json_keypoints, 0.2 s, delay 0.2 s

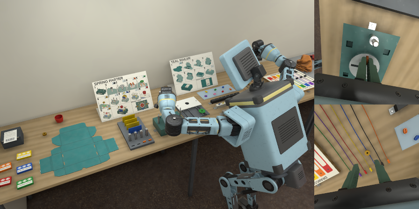R 533 -571 979, 0 0 -100, 48 88 0, 40. L 528 373 895, -1 0 -100, 98 -22 -1, 5. Base. Camera -564 1241 2002, 66 -48 -58, -59 -80 -1
{"right": {"points": [533.1, -571.3, 1099.2, 518.5, -597.7, 979.3, 547.0, -545.1, 979.2]}, "left": {"points": [528.5, 372.9, 1015.3, 539.8, 370.0, 895.2, 515.7, 375.4, 895.3]}, "base": [0.0, 0.0, 0.000]}

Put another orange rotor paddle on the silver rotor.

{"right": {"points": [533.0, -571.3, 1099.6, 518.4, -597.6, 979.6, 546.9, -545.1, 979.5]}, "left": {"points": [528.4, 373.1, 1014.3, 547.1, 368.6, 894.2, 508.3, 377.2, 894.4]}, "base": [0.0, 0.1, 0.000]}
